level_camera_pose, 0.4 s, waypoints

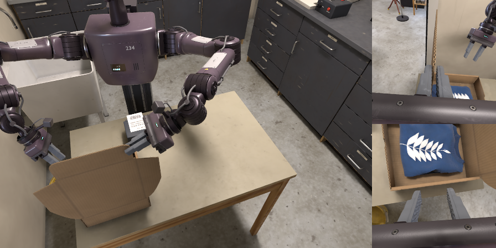R -456 760 510, 46 88 -11, 28 -26 -93, 42. L -159 568 422, -85 43 -31, -34 0 94, 7. Base. Camera 1759, 0 74 67, 100 0 0
R386690377546588489528474407042 L460642355415543469466500594007 B500500500

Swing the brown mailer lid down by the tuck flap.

L459642360417542464466512593009
